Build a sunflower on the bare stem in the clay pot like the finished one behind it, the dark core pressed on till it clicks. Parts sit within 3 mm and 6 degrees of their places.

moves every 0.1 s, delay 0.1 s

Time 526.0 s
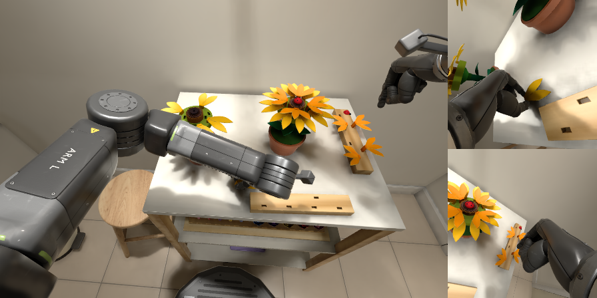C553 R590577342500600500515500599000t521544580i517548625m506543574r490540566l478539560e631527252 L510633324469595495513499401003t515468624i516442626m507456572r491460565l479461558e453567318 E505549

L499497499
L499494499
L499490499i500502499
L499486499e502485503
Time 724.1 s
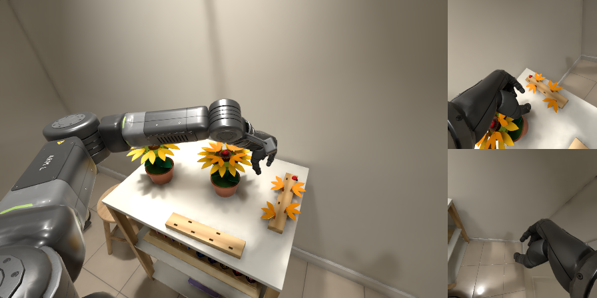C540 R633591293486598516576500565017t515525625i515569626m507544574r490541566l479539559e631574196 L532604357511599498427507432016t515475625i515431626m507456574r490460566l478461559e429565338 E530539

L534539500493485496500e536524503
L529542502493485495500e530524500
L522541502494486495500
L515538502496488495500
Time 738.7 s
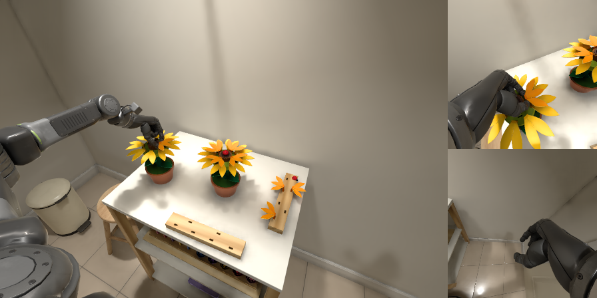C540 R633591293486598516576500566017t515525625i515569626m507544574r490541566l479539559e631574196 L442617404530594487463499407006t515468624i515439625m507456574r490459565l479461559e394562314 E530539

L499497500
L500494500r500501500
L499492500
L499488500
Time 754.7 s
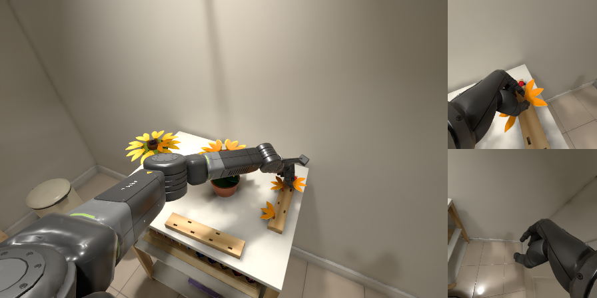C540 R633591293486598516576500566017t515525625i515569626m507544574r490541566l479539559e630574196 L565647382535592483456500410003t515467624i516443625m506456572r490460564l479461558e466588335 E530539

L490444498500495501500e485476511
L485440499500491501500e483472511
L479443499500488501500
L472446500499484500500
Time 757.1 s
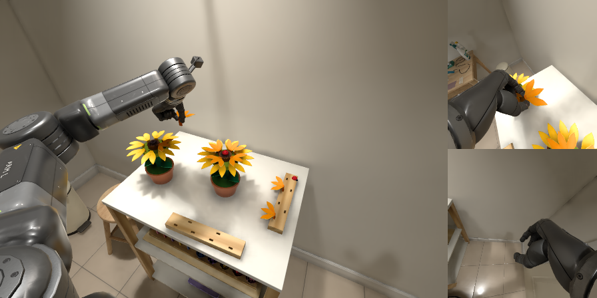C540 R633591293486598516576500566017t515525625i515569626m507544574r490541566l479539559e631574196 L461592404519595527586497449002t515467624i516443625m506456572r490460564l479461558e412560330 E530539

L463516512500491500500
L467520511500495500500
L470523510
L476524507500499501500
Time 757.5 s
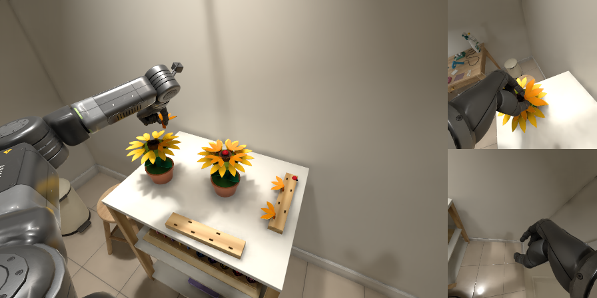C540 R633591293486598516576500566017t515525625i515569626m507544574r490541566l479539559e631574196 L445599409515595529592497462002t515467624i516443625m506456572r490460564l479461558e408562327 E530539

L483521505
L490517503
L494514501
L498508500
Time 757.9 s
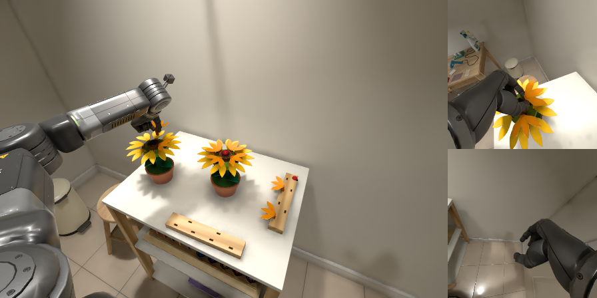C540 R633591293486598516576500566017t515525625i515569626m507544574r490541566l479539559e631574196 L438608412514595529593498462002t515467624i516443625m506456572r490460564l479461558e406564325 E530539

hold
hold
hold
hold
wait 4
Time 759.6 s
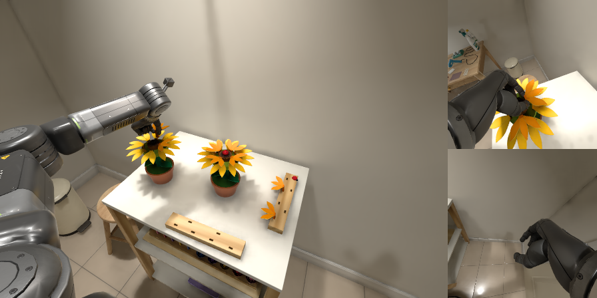C540 R633591293486598516576500566017t515525625i515569626m507544574r490541566l479539559e631574196 L437610412514595529593497463002t515467624i516443625m506456572r490460564l479461558e406564325 E530539

L500505499
L500506499
L500506499
L500506499
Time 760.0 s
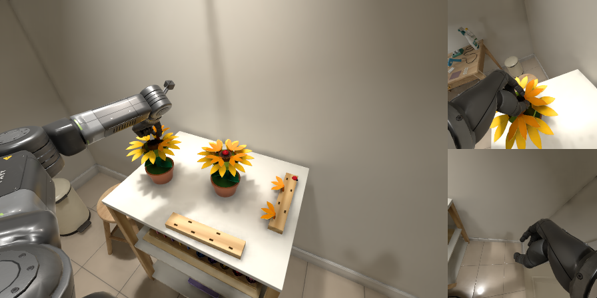C540 R633591293486598516576500566017t515525625i515569626m507544574r490541566l479539559e631574196 L437613412514595528593497463002t515467624i516443625m506456572r490460564l479461558e406565326 E530539

L500505499
L500503499
L500501499
L500500499
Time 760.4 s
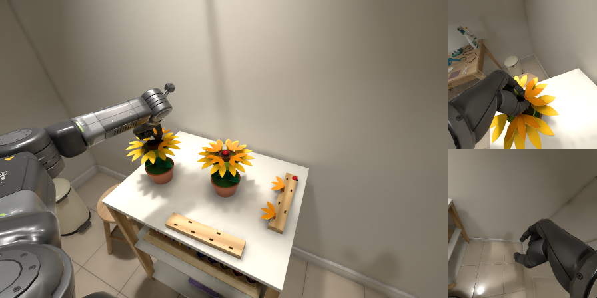C540 R633591293486598516576500566017t515525625i515569626m507544574r490541566l479539559e631574196 L437615412514595528593497463002t515467624i516443625m506456572r490460564l479461558e406566326 E530539

hold
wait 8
L499499499501500500500
hold
L499500499
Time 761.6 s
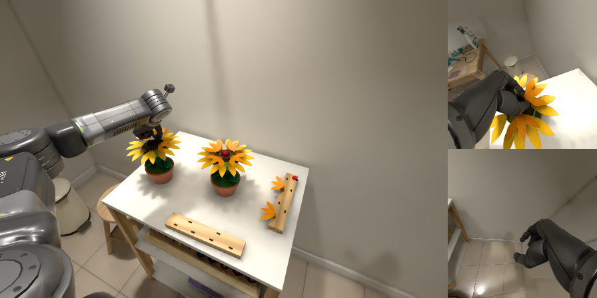C540 R633591293486598516576500566017t515525625i515569626m507544574r490541566l479539559e631574196 L437615412514595529593497463002t515467624i516443625m506456572r490460564l479461558e406566325 E530539

hold
hold
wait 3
L500499499502500501500
L501499499
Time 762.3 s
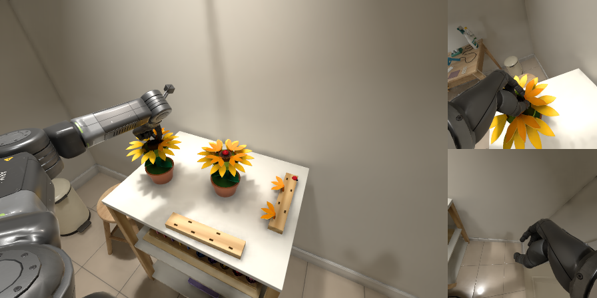C540 R633591293486598516576500566017t515525625i515569626m507544574r490541566l479539559e631574196 L437616412514595529593497463002t515467624i516443625m506456572r490460564l479461558e406566325 E530539

hold
L500500499
L500500499
L500500499
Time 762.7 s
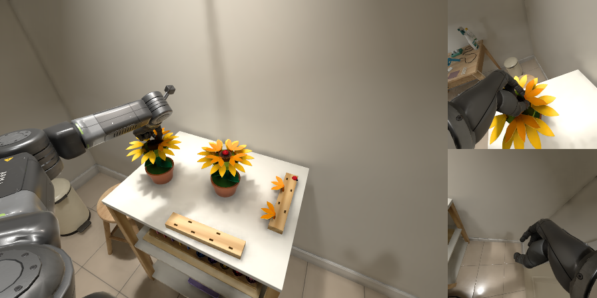C540 R633591293486598516576500566017t515525625i515569626m507544574r490541566l479539559e631574196 L437616412514594530593498463002t515467624i516443625m506456572r490460564l479461558e406566325 E530539

L500500499
hold
L500500499
L500500499
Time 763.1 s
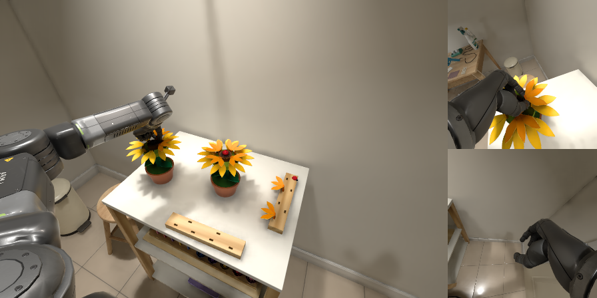C540 R633591293486598516576500566017t515525625i515569626m507544574r490541566l479539559e631574196 L437616412514594530593498463002t515467624i516443625m506456572r490460564l479461558e406566325 E530539

L500500499
L500500499
L501500499
Li500501500
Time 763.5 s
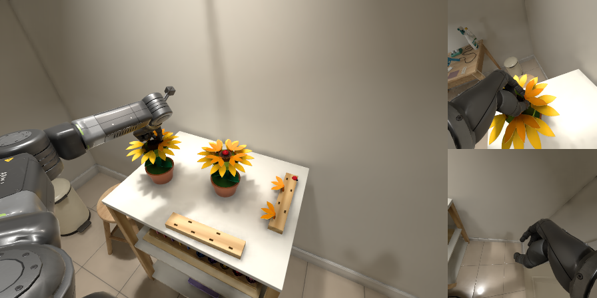C540 R633591293486598516576500566017t515525625i515569626m507544574r490541566l479539559e631574196 L437617412514594530593498463002t515467624i516443625m506456572r490460564l479461558e406566325 E530539

Lt500499500
L500499499t500501500i500499500
Lt500502500
Li500498500
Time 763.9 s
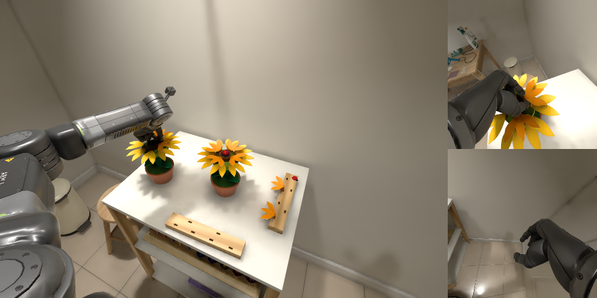C540 R633591293486598516576500566017t515525625i515569626m507544574r490541566l479539559e631574196 L437617412514594530593498463003t515467624i516442626m506456572r490460564l479461558e406566325 E530539

hold
Lt500502500i499496500m500500501
Li499496500r500500501l500500501
L500498498t500501500m500500501
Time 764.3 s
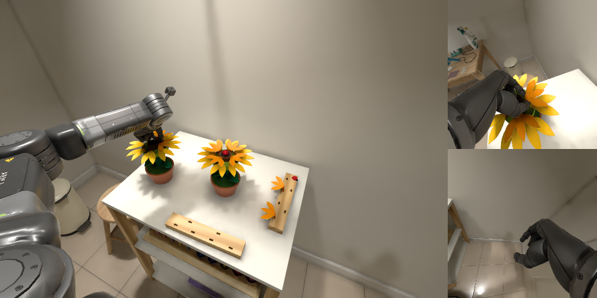C540 R633591293486598516576500566017t515525625i515569626m507544574r490541566l479539559e631574196 L437617412514594530593498463006t515469624i516440625m506456573r490460564l479461558e406567325 E530539

Lt500502500i499496500m500500501r500500502
Li500497500l500500501
hold
L500498499t500502500i500498500
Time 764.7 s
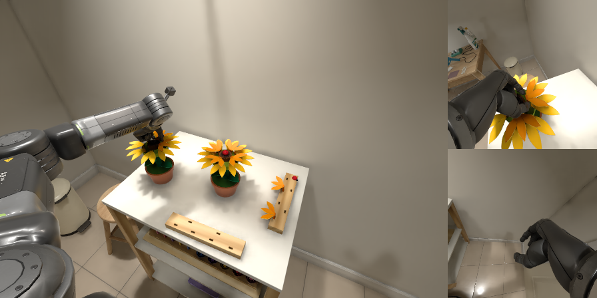C540 R633591293486598516576500566017t515525625i515569626m507544574r490541566l479539559e631574196 L437617411514594530593498463011t515471624i515436625m506456574r490460566l478461559e406566325 E530539

L500497499t500501500
L500495498
L500493498
L500491498
L499488498
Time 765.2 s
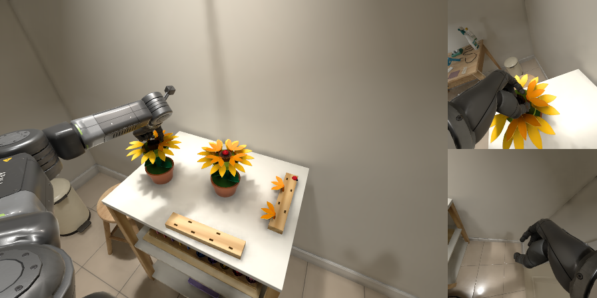C540 R633591293486598516576500566017t515525625i515569626m507544574r490541566l479539559e631574196 L437616411514594530593498463012t515472624i515435625m506456574r490460566l478461559e406566325 E530539

L499486497
L499484497
L500485497e498494499
L500490498e499494500
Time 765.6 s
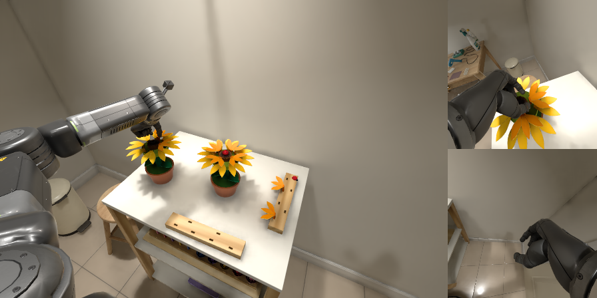C540 R633591293486598516576500566017t515525625i515569626m507544574r490541566l479539559e631574196 L437611410514594530593498463012t515472624i515435625m506456574r490460566l478461559e405565324 E530539

hold
hold
L500499500
hold
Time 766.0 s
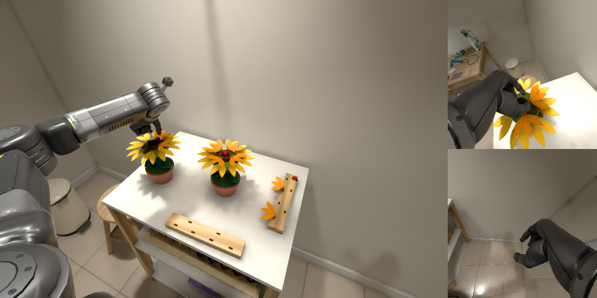C540 R633591293486598516576500566017t515525625i515569626m507544574r490541566l479539559e631574196 L437609410514594530593498463012t515472624i515435625m506456574r490460566l478461559e404563324 E530539

hold
hold
Lt505499500i500497500m500500501
Lt527487498i499481501m499498517r500501505l501500501
Lt546468486i501451492m497473545r498491535l500499516
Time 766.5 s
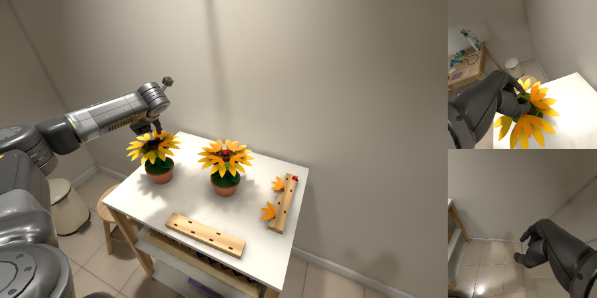C540 R633591293486598516576500566017t515525625i515569626m507544574r490541566l479539559e631574196 L437608410514594530593498463012t518472624i515433626m506456575r490460566l478461560e405563324 E530539

Lt546450469i505436479m496422544r494448553l492478540
Lt521443457i509448476m497402514r492404530l482437537
Lt494452462i509472481m501419481r495412500l481423511
Lt491474478i507489490l486443488
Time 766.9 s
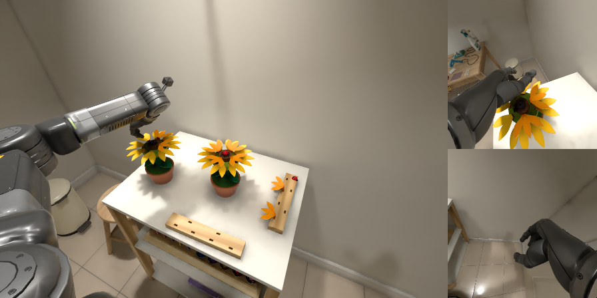C540 R633591293486598516576500566017t515525625i515569626m507544574r490541566l479539559e631574196 L437609410514594530593498463033t569415589i521365606m502370620r483389619l466421605e405563324 E530539

Lt495492493i502499499m502489490r500486490l495478486
Lt500508506i495521517m500519513r500506504l498496496
Lt494522514i491555528m499573520r502543516l502516509
Lt482535513i493581521m501601486r505586497l512558509
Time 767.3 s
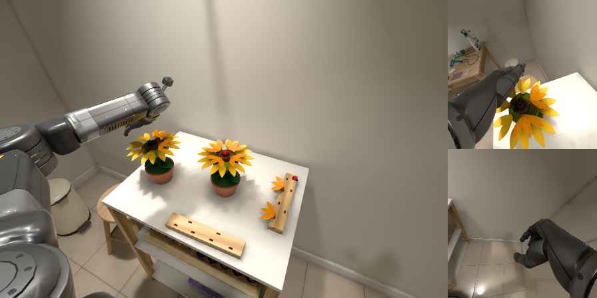C540 R633591293486598516576500566017t515525625i515569626m507544574r490541566l479539559e631574196 L437609410514594530593498463022t560403580i522372612m504361614r483368608l458383590e405563324 E530539

Lt469542501i498570506m503580456r507584460l519575480
Lt471535493i500540497m502535454r506550451l515556460
Lt480523494l510520463
Lt491510498i500502500m500501493
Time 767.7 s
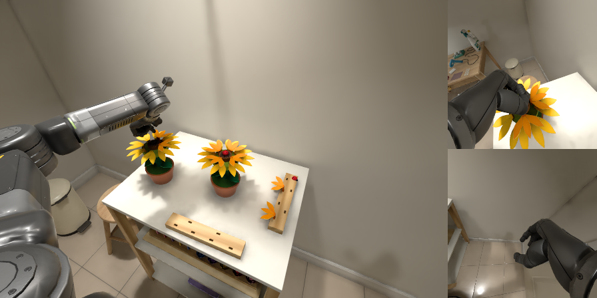C540 R633591293486598516576500566017t515525625i515569626m507544574r490541566l479539559e631574196 L437609410514594530593498463000t529449585i517449625m506456578r490460575l477461569e405563324 E530539

Lt495502497i500503499r500500494l501500495
L502502501t497502498
L506508504t499501498
L507511505t499501498
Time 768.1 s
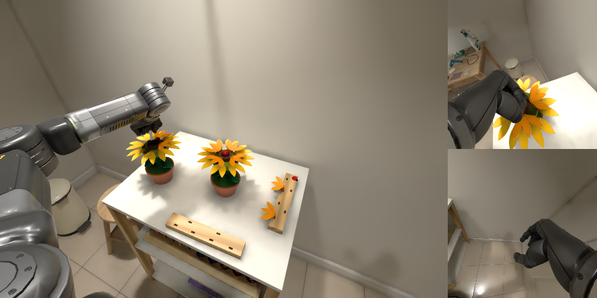C540 R633591293486598516576500566017t515525625i515569626m507544574r490541566l479539559e631574196 L438609411514594530593498463000t522456582i517452625m506456574r490460567l478461560e405564325 E530539

L505510503t499500498
L501506501i500499500
L500504499501500500500
hold
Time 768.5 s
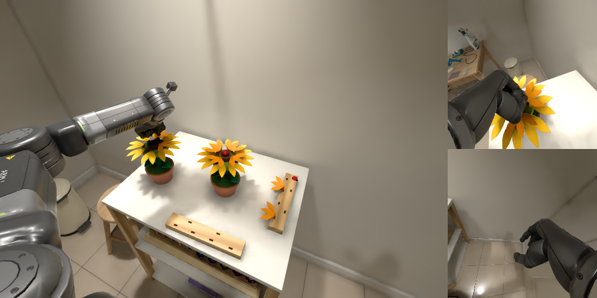C540 R633591293486598516576500566017t515525625i515569626m507544574r490541566l479539559e631574196 L439613412514594530593498463000t521456580i518454624m506456574r490460567l478461560e407565326 E530539

L499501498i500498501
Li500498501
L500500498
L500500498
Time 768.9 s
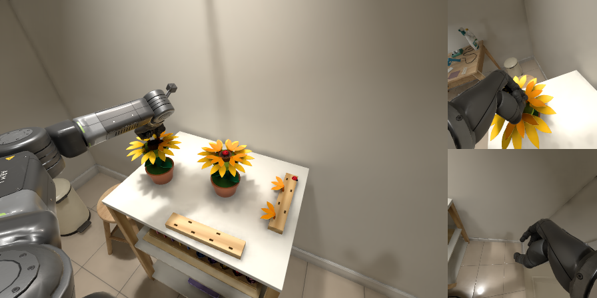C540 R633591293486598516576500566017t515525625i515569626m507544574r490541566l479539559e631574196 L439614412514594531593499463000t521456580i518453624m506456574r490460567l478461560e407566326 E530539

hold
hold
L500499498
hold
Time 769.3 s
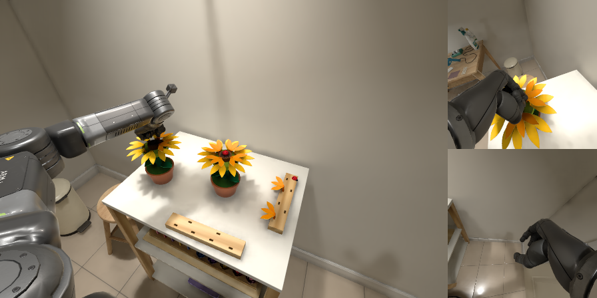C540 R633591293486598516576500566017t515525625i515569626m507544574r490541566l479539559e631574196 L439615412514594531593499463000t521456580i518453624m506456574r490460567l478461560e406566326 E530539

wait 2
L499498500
L499496500
L500492499
L500489499
